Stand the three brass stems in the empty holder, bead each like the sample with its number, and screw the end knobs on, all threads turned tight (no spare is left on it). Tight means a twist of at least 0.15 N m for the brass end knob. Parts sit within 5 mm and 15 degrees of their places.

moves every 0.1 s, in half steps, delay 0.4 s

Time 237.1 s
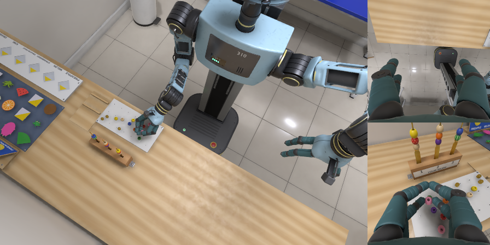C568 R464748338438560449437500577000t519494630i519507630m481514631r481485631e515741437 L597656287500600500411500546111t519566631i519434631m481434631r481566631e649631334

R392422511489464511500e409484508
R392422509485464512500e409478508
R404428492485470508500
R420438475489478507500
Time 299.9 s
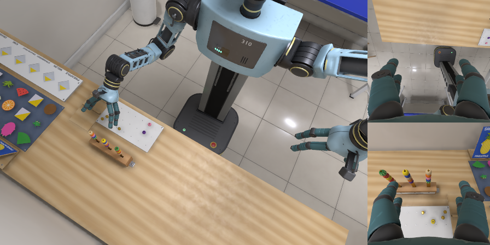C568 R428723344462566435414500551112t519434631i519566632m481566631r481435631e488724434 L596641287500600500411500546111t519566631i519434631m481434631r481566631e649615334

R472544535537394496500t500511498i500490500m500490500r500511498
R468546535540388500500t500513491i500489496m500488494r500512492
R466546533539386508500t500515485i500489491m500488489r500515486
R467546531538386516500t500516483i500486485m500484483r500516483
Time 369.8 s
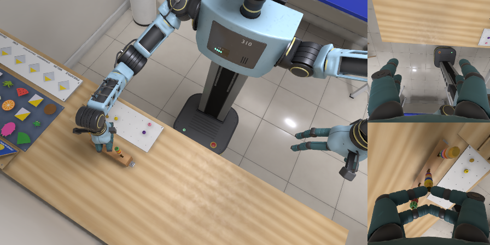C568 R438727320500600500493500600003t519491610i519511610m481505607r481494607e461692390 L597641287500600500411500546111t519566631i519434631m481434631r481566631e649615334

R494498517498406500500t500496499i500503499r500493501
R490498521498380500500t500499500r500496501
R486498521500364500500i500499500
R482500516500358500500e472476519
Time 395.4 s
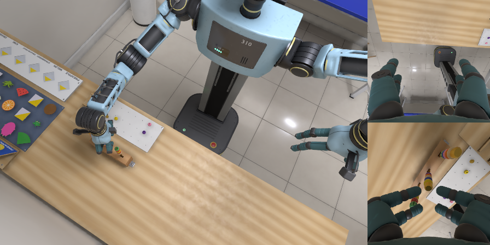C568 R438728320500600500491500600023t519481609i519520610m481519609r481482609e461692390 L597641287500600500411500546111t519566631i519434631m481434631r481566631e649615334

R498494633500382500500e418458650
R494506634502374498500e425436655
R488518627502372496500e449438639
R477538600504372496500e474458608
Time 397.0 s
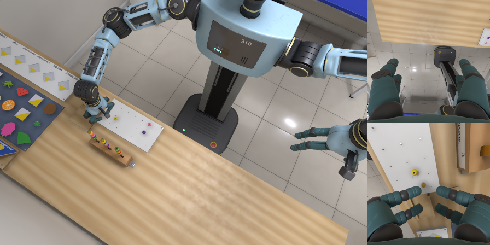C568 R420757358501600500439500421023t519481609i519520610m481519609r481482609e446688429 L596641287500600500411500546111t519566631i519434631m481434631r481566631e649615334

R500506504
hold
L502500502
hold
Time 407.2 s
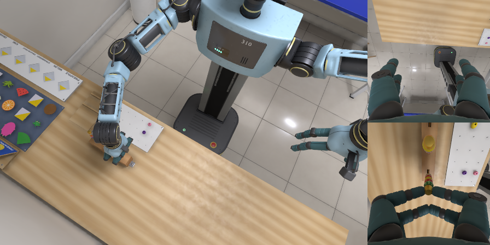C568 R451730309501600500554500584008t519488609i519512608m481506607r481495607e457678385 L597641287500600500411500546111t519566631i519434631m481434631r481566631e649615334

R478500502500642500500
R479500506500642500500
R479500510500640500500
R480500514500640500500
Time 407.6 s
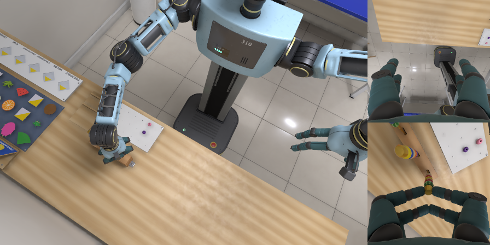C568 R449730307500600500592500540008t519488609i519512608m481506607r481495607e459678383 L597641287500600500411500546111t519566631i519434631m481434631r481566631e650615334

R482500518500640500500
R486500523500642500500
R491500525500642500500
R495500526500642500500e490516519
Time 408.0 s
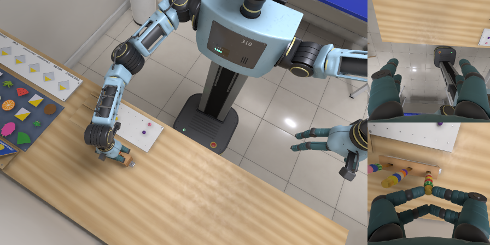C568 R444730307500600500586500449008t519488609i519512608m481506607r481495607e460679383 L597641287500600500411500546111t519566631i519434631m481434631r481566631e650615334

R501500526500640500500
R505500525500640500500t500506496i500491494
R510500523500640500500
R514500522500642500500
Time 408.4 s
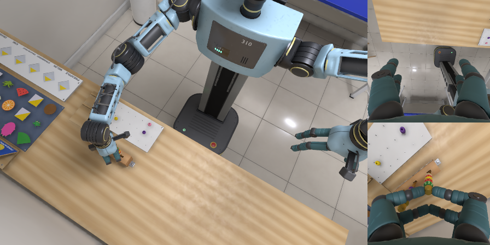C568 R442730310500600500519500402008t519488609i519512608m481506607r481495607e459682386 L597641287500600500411500546111t519566631i519434631m481434631r481566631e650615334

R516500518500642500500
R521500514500642500500
R523500509500642500500
R524500505500642500500
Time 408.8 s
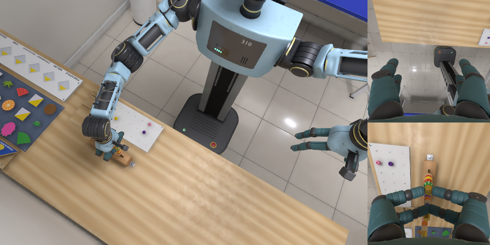C568 R443730314500600500449500414008t519488609i519512608m481506607r481495607e458685388 L597641287500600500411500546111t519566631i519434631m481434631r481566631e650615334

R522500500500642500500e523518488
R523500494500640500500e526514485
R521500492500640500500
R517500488500640500500
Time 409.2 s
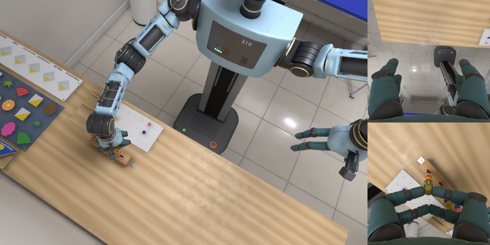C568 R446730316500600500402500481008t519488609i519512608m481506607r481495607e460691390 L597641287500600500411500546111t519566631i519434631m481434631r481566631e650615334

R514500483500642500500
R510500483500634500500
R505500488500594500500
R503498494500550500500
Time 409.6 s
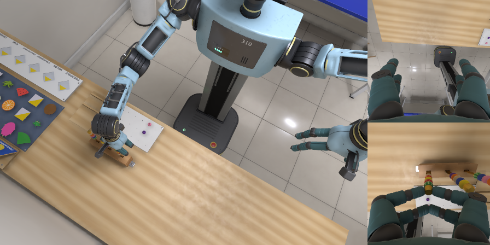C568 R450730315500600500427500568008t519488609i519512608m481506607r481495607e466695387 L597641287500600500411500546111t519566631i519434631m481434631r481566631e650615334

hold
hold
R500500504
Rt500505497i500493495m500495496r500505496
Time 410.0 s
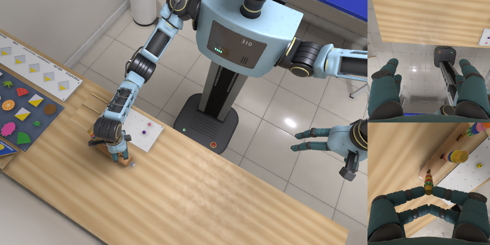C568 R452730312500600500485500599008t519488609i519512608m481506607r481495607e470695384 L597641287500600500411500546111t519566631i519434631m481434631r481566631e650615334

R500500504500496500500t500502499i500498499m500498499r500502499
R500498504500494500500t500499500i500501500m500501500r500499500
R500498504500490500500t500496500i500503500m500503500r500497500
R499498506500484500500t500495500i500505500m500505500r500495500
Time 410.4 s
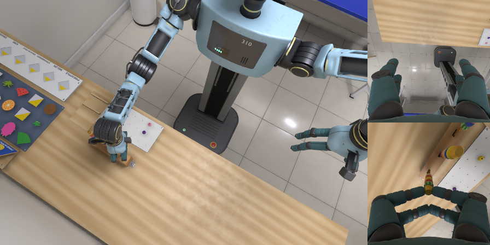C568 R452730312500600500492500600008t519488609i519512608m481506607r481495607e471695383 L597641287500600500411500546111t519566631i519434631m481434631r481566631e650615334

R499498510500462500500t500494500i500506500m500509501r500491501
R497496514500436500500t500497500i500503500m500509501r500491501e478496514
R494494517500404500500t500499500e470492519
R488492519500380500500t500501500
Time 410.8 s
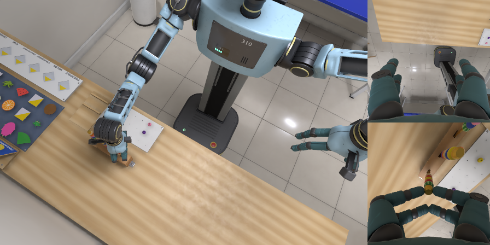C568 R452730312500600500488500599013t519485609i519514609m481508608r481492608e471695383 L597641287500600500411500546111t519566631i519434631m481434631r481566631e650615334

R484492518500366500500
R482492516498360498500
R480492514500358498500
R479492510500356498500
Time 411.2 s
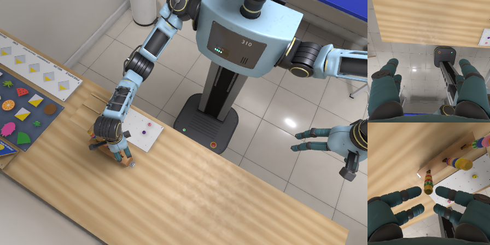C568 R451729314500600500450500586021t519481609i519518609m481516609r481484609e468695385 L597641287500600500411500546111t519566631i519434631m481434631r481566631e650616334

R477494504500356500500
R476496497498356500500
R479498492498356500500
R481500490500358500500
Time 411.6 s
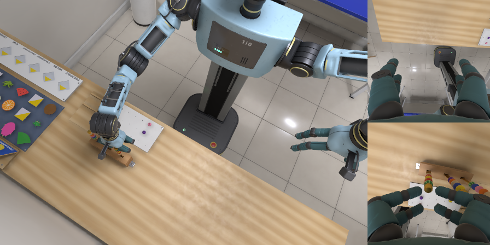C568 R448728316500600500402500521020t519482609i519518609m481517609r481483609e462692389 L597641287500600500411500546111t519566631i519434631m481434631r481566631e649616334

R485498486500358500500
R490498483500358500500
R494498479498356500500e500466480
R498498480498356500500
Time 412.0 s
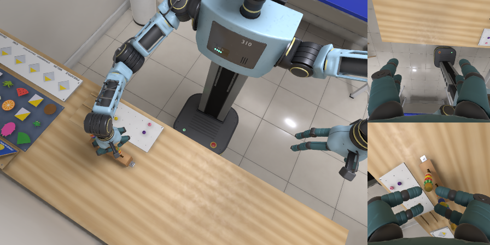C568 R444727315500600500420500440020t519482609i519518609m481517609r481483609e459688389 L597641287500600500411500546111t519566631i519434631m481434631r481566631e649616334

R502498480498356500500
R508498483500356500500
R512498483500356502500
R518498486500358502500
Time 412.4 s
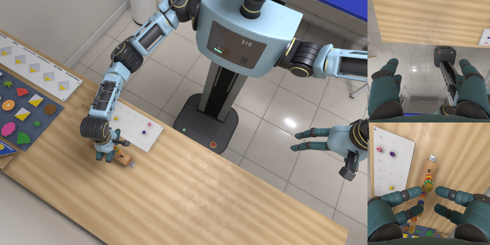C568 R442728311500600500492500400020t519482609i519518609m481517609r481483609e458683386 L597641287500600500411500546111t519566631i519434631m481434631r481566631e649616334

R519498490498358500500
R523498494498358500500
R522500500500356500500
R524500505500356500500
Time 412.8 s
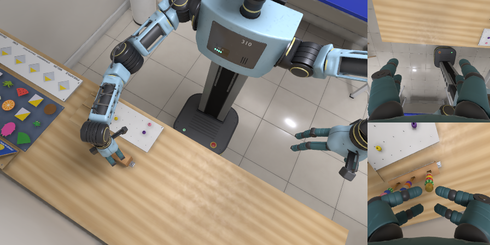C568 R444727308500600500577500437020t519482609i519518609m481517609r481483609e460678383 L597641287500600500411500546111t519566631i519434631m481434631r481566631e650615334

R523500509500356500500e491492507
R521498512500358500500
R518498518500358500500
R514498522500364500500
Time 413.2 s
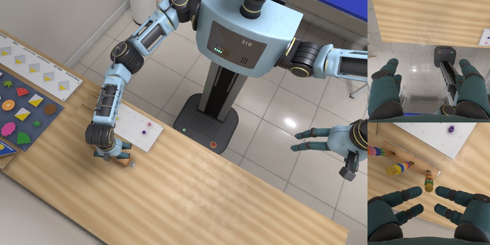C568 R447727306500600500600500506020t519482609i519518609m481517609r481483609e460678382 L597641287500600500411500546111t519566631i519434631m481434631r481566631e650615334

R508500517500404500500
R503498510500450498500
hold
hold
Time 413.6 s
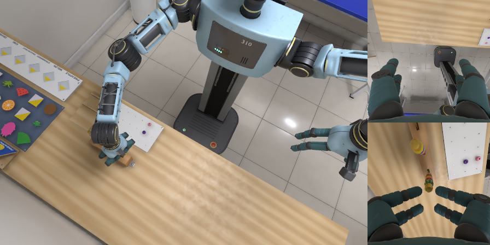C568 R451727308500600500561500579020t519482609i519518609m481517609r481483609e457677384 L597641287500600500411500546111t519566631i519434631m481434631r481566631e650615334

hold
Rt500505500i500495500m500495500r500505500
R502500500498502502500
R502500500498504502500t500505500i500495500
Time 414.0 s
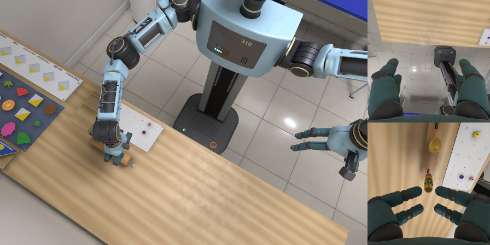C568 R451727310500600500533500594020t519482609i519518609m481517609r481483609e456677386 L597641287500600500411500546111t519566631i519434631m481434631r481566631e650615334

R500500500500506500500t500505500i500495500m500495500r500505500
R500498502500510500500t500505500i500495500m500495500r500505500
R498498500500516500500t500505500i500495500m500495500
R498498498500536500500t500499500i500500501m500495500r500505500
R495500493500562500500t500499500i500501500m500495500r500505500
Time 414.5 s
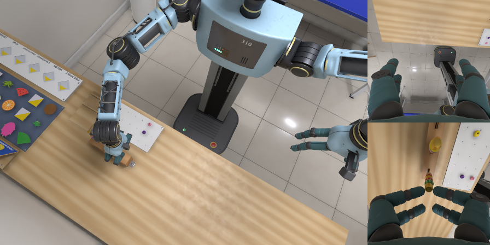C568 R452728309500600500535501594010t519487609i519513609m481513609r481487609e456677386 L597641287500600500411500546111t519566631i519434631m481434631r481566631e650615334

R491500491500594500500t500502499i500497498m500499499r500501499
R485500488500620500500t500504498i500495496m500498497r500502497
R483500490500634500500i500495497r500502497
R481500494500640500500t500504498i500495497m500497498
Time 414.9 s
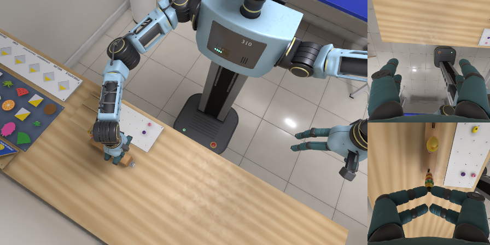C568 R451727309500600500543500590004t519491609i519511610m481508609r481492609e456677386 L597641287500600500411500546111t519566631i519434631m481434631r481566631e650615334

R478500500500642500500i500494497m500497498r500503498
R477500506500642500500i500493496m500496498e504498496
R477500510500642500500t500505497m500496497r500504497
R478500514500642500500i500492495
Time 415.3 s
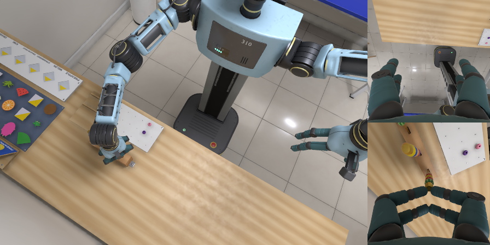C568 R449727306500600500593500537004t519491609i519511609m481506608r481493608e460677382 L597641287500600500411500546111t519566631i519434631m481434631r481566631e650615334

R482500516500642500500t500506496i500491494m500495496r500505496
R486500521500642502500
R489500523500642500500i500490493m500494496r500506496
R495500526500642500500
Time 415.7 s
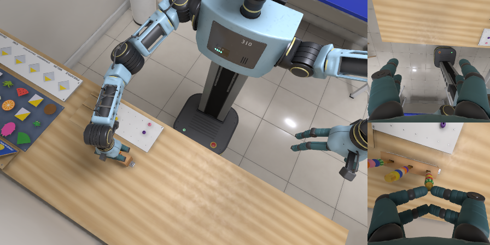C568 R445727307500600500594500465003t519491609i519511609m481506607r481494607e460677382 L597641287500600500411500546111t519566631i519434631m481434631r481566631e650615334

R499500526500642500500t500507495i500489492m500493495r500507495
R503500526500642500500e494522519
R507500525500642500500t500508494i500488491m500493494r500508494e496522518
R512500521500642500500e500522514
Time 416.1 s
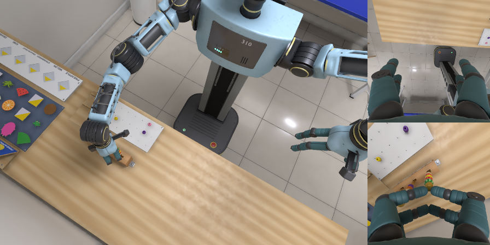C568 R443727309500600500536500407003t519491609i519511609m481506607r481494607e459680384 L597641287500600500411500546111t519566631i519434631m481434631r481566631e650615334

R516500518500644500500
R521500514500644500500
R523500511500642500500
R523500507500642500500
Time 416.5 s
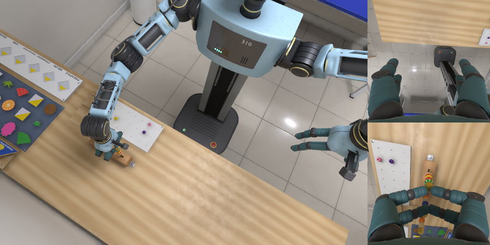C568 R443727314500600500445500416003t519491609i519511609m481505607r481494607e458685389 L597641287500600500411500546111t519566631i519434631m481434631r481566631e650615334

R524500501500642498500
R523500496500642498500
R521500492500642498500e528514479
R517500488502642500500e531508477
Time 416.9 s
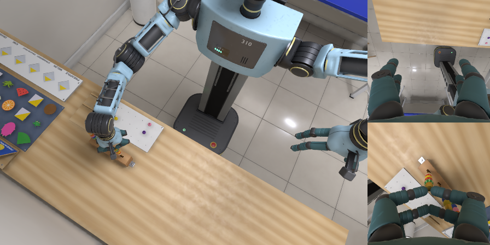C568 R446727316500600499401500486003t519491609i519511609m481505607r481494607e460690390 L597641287500600500411500546111t519566631i519434631m481434631r481566631e650615334

R514500485502642500500e531504473
R510500483500634500500
R507500489500596500500
hold
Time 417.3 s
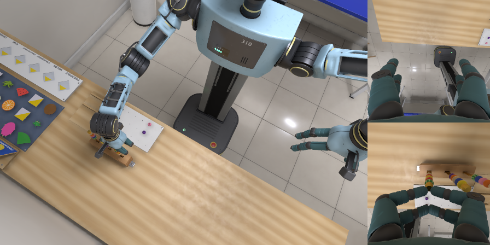C568 R450727314501600499424501565003t519491609i519511609m481505607r481494607e465693387 L597641287500600500411500546111t519566631i519434631m481434631r481566631e650615334

hold
hold
hold
hold
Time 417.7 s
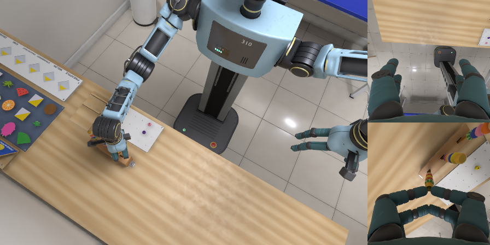C568 R452727312500600500480500598003t519491609i519511609m481505607r481494607e469694384 L597641287500600500411500546111t519566631i519434631m481434631r481566631e650615334

hold
R498500502
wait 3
Rt500506496i500491494m500494496r500506496
R500500504500496500500t500502499i500497498m500498499r500502499
R500500504500492500500t500499500i500501500m500501500r500499500
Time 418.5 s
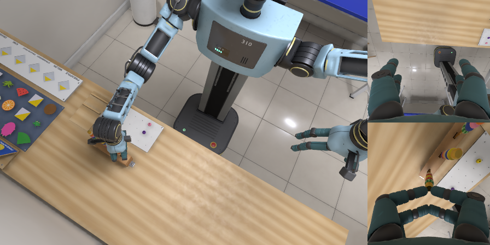C568 R452727311500600500487500599003t519491609i519511609m481505607r481494607e470694383 L597641287500600500411500546111t519566631i519434631m481434631r481566631e650615334

R499500506500482500500t500496500i500504500m500503500r500497500
R497500510500462500500t500494500i500506500m500505499r500495499
R497500514500436500500t500491500i500509500m500509501r500491501
R492500517500406500500t500494500i500505500m500509501r500492501
R490498519498380500500t500497500i500502500r500494502
R484500518500366500500m500504501r500496501
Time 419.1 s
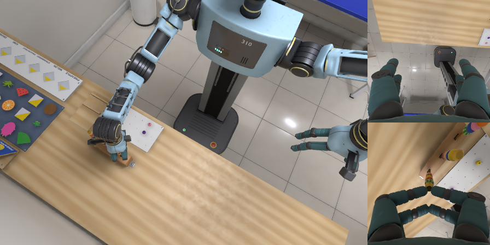C568 R452727312500600500483500598005t519490609i519512609m481507608r481493608e469694383 L597641287500600500411500546111t519566631i519434631m481434631r481566631e650615334

R480498516500360500500e466478520
R479498512500358500500
R477500508500358498500
R478500502500358498500
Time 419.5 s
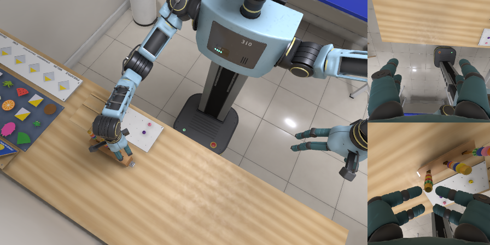C568 R450728314500600500431500572020t519482609i519518609m481516608r481484609e465694387 L597641287500600500411500546111t519566631i519434631m481434631r481566631e650615334

R478500498500358500500
R479498492498358500500
R483498490500358500500
R486498484500356500500
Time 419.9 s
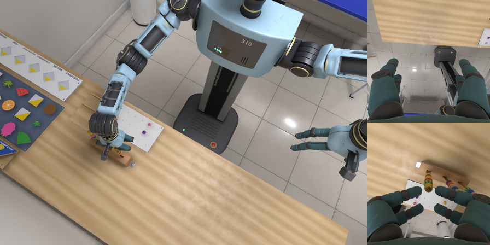C568 R447728316500600500400500496020t519482609i519518609m481517609r481483609e460689389 L597641287500600500411500546111t519566631i519434631m481434631r481566631e650615334

R490498483500356500500
R494498481498358500500
R500498480498358500500
R504498480498358500500
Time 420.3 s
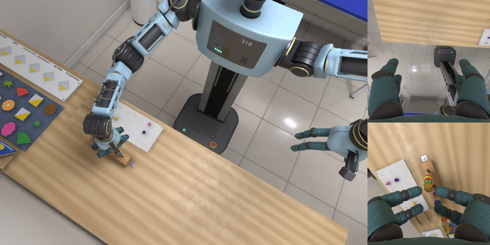C568 R443728314500600500437500423020t519482609i519518609m481517609r481482609e458684388 L597641287500600500411500546111t519566631i519434631m481434631r481566631e650615334

R508498481500358500500
R512498483500358502500
R518498486500358502500
R519498492498358500500
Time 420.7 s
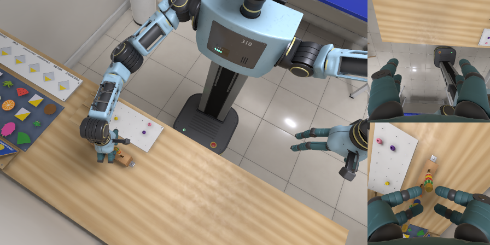C568 R442728310500600500516500401020t519482609i519518609m481517609r481482609e459680385 L597641287500600500411500546111t519566631i519434631m481434631r481566631e650615334

R523498496500358500500e498486496
R522498500500356500500
R523500507500356500500
R521498508500358500500
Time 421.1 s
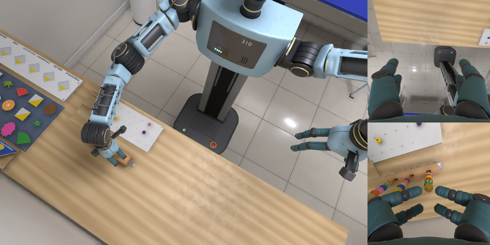C568 R444728307500600500585500447020t519482609i519518609m481517609r481482609e460678382 L597641287500600500411500546111t519566631i519434631m481434631r481566631e650615334

R521498514500358500500
R518498518500358500500
R514500520500366500500
R508500517500404500500
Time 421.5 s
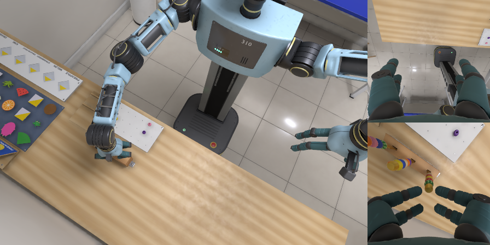C568 R448728306500600500598500519020t519482609i519518609m481517609r481482609e459677382 L597641287500600500411500546111t519566631i519434631m481434631r481566631e650615334

hold
hold
hold
hold
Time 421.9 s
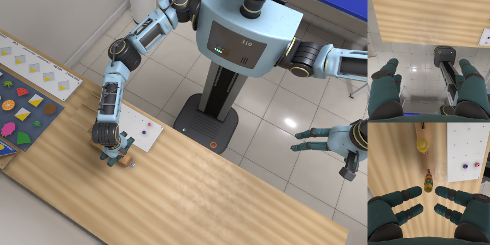C568 R451728308500600500552500585020t519482609i519518609m481517609r481482609e457677385 L597641287500600500411500546111t519566631i519434631m481434631r481566631e650615334

R500498500t500505500i500495500m500495500r500505500
R500498500500502498500
R500498500500504498500t500505500i500495500m500495500r500505500
R500498500498506500500t500505500i500495500m500495500r500505500
R500498500498508500500t500505500i500495500m500495500r500505500
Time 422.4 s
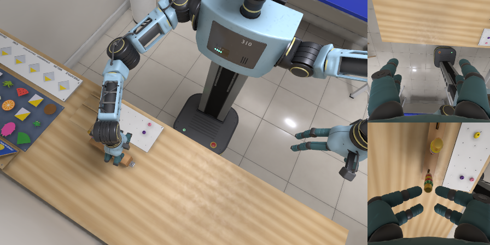C568 R451728309500600500532500595020t519482609i519518609m481517609r481482609e456677386 L597641287500600500411500546111t519566631i519434631m481434631r481566631e650615334

R500498500500516500500t500505500i500495500m500495500r500505500
R498500498500536500500t500500499i500500499m500495500r500505500
R495500493500562500500t500499499m500495500r500505500
R491500491500594500500t500503498i500496497m500498498r500501498
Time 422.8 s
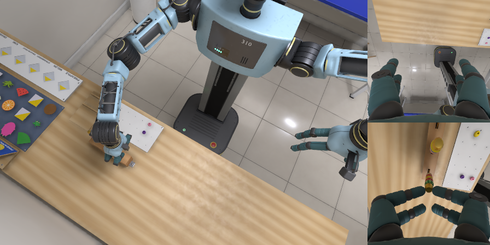C568 R451728309500600500535500594007t519489609i519512609m481511609r481488609e456677386 L597641287500600500411500546111t519566631i519434631m481434631r481566631e650615334

R487500491500620500500t500504498i500494497m500498497r500502497
R483500492500636500500e514496481
R481500494500640500500t500504498i500494497m500498498r500503498e512492485
R476500499500642500500m500497498r500503498
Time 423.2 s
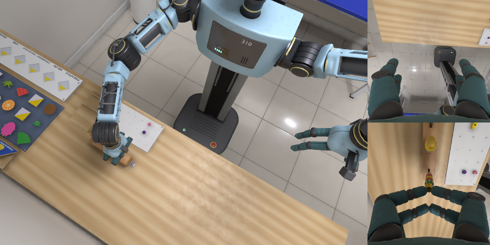C568 R451728308500600500556500583006t519490609i519511609m481507609r481493609e458677384 L597641287500600500411500546111t519566631i519434631m481434631r481566631e650615334

R477500504500642500500i500493496r500504498
R477500508500642500500t500505497i500492495m500496497r500504497
R479502512500642500500
R482500516500642500500t500506496i500491494m500495496r500505496
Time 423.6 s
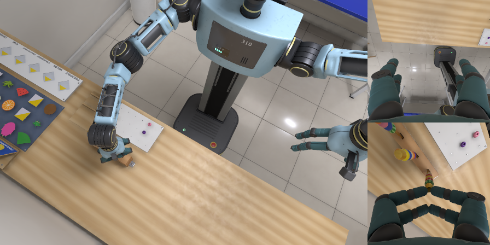C568 R448728306500600500598500518004t519491609i519511609m481506608r481493608e460676382 L597641287500600500411500546111t519566631i519434631m481434631r481566631e650615334

R486500521500642500500
R489500525500642500500i500490493m500494496r500506496
R493500525500642500500
R497500526500642500500t500507495i500488492m500493495r500507495
